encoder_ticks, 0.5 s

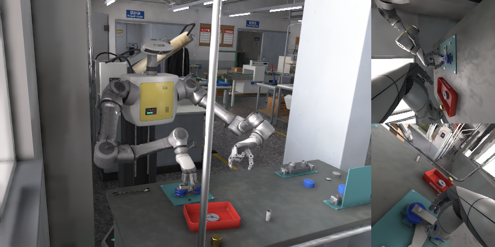R joints 44 34 -68 121 16 -101 92, 563 -81 48, 0 0 -100, 98 -20 0, 37, tips 14 24 134, 26 77 136, 7 77 135, -11 43 71. L joints 43 38 -25 93 99 -71 -109, 698 103 152, 56 -53 -64, 66 75 -4, 43, tips 12 -10 134, 16 -91 135, 7 -47 80, -11 -43 71. Torso joints 774. Camera 1575 -855 678, -78 57 -25, 58 81 4
2549,2438,1277,3421,2231,904,3095,37,14,24,134,26,77,136,7,77,135,-11,43,71,2540,2476,1767,3106,3177,1237,810,43,12,-10,134,16,-91,135,7,-47,80,-11,-43,71,774

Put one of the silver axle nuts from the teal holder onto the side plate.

2580,2509,1269,3495,2293,1052,2916,38,14,23,134,26,78,136,7,78,136,-11,43,70,2540,2476,1767,3107,3177,1237,811,43,12,-9,133,16,-92,135,7,-47,80,-11,-43,71,773
